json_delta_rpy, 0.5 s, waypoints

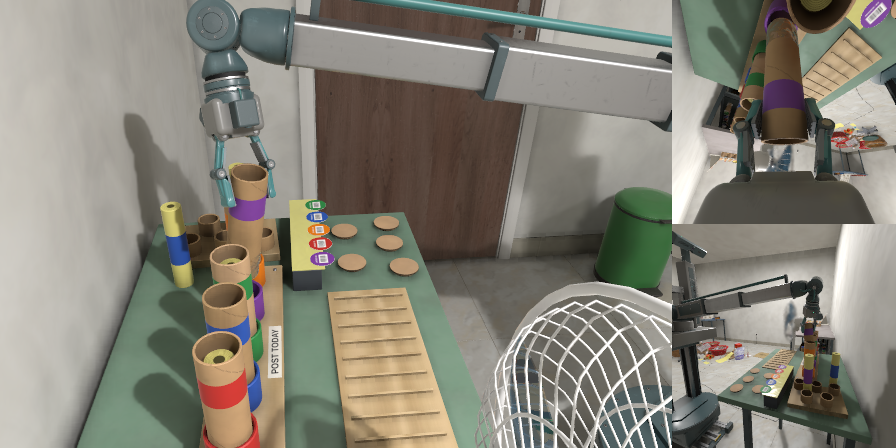R 984 30 241, -13 37 -92, -86 -51 -9, 51. Base. Camera 923 722 599, -8 -85 -51, -100 9 0

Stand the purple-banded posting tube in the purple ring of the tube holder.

{"arm": {"position": {"x": 24.4, "y": -7.3, "z": -20.0}, "rotation": {"roll": 4.9, "pitch": 8.4, "yaw": -5.0}, "grip": 0.50}}
